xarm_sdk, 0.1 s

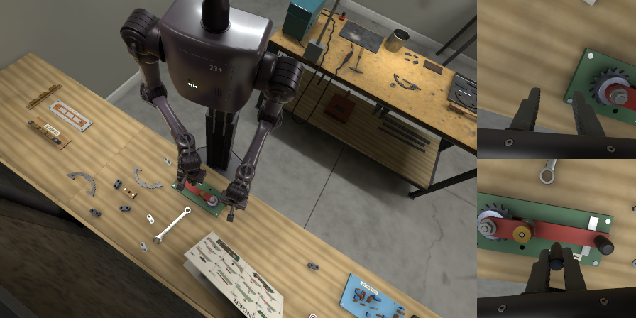R 311 1 939, 4 -1 -100, 0 -100 1, 14. L 350 201 913, 0 0 -100, 1 -100 0, 38. Base. Camera 623 194 1967, -43 -3 -90, -30 95 11
right.set_servo_cartesian([311.5, 1.3, 938.5, 179.7, -2.3, 0.1])
right.set_gripper_position(111)
left.set_servo_cartesian([350.0, 201.3, 912.9, 179.8, -0.3, 0.4])
left.set_gripper_position(297)
base.move(0.0, 0.0, 0.0)

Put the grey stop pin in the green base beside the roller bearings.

right.set_servo_cartesian([292.6, 52.0, 938.9, 179.7, -2.3, 6.8])
right.set_gripper_position(55)
left.set_servo_cartesian([362.5, 257.6, 909.2, 180.1, -0.4, 0.6])
base.move(0.2, -0.1, 0.0)
